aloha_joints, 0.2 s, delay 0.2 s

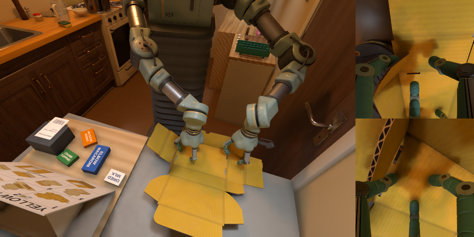R joints 65 -15 -108 41 103 -77 3, 493 114 16, 0 -1 -100, 16 99 -1, 56, tips 0 -40 146, 30 16 145, -30 16 145. L joints 54 45 -79 83 -137 85 33, 491 311 38, 0 -2 -100, 95 32 -1, 54, tips 0 34 147, 31 -18 147, -29 -17 147. Torso joints 484. Base. Camera 907 101 649, -69 -8 -72, -14 99 3
[0.948, 0.794, -1.382, 1.446, -2.384, 1.477, 0.570, 0.38, 0.000, 0.034, 0.147, 0.031, -0.018, 0.147, -0.029, -0.017, 0.147, 1.137, -0.270, -1.893, 0.713, 1.802, -1.345, 0.054, 0.39, 0.000, -0.040, 0.146, 0.030, 0.016, 0.145, -0.030, 0.016, 0.145, 0.484, 0.000, 0.000, 0.000]

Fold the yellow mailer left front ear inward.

[0.977, 0.776, -1.370, 1.418, -2.190, 1.421, 0.166, 0.36, 0.000, 0.034, 0.147, 0.029, -0.016, 0.146, -0.030, -0.017, 0.146, 1.115, -0.274, -1.893, 0.684, 1.791, -1.321, 0.022, 0.43, 0.000, -0.039, 0.147, 0.033, 0.019, 0.147, -0.034, 0.019, 0.147, 0.483, 0.000, 0.000, 0.000]
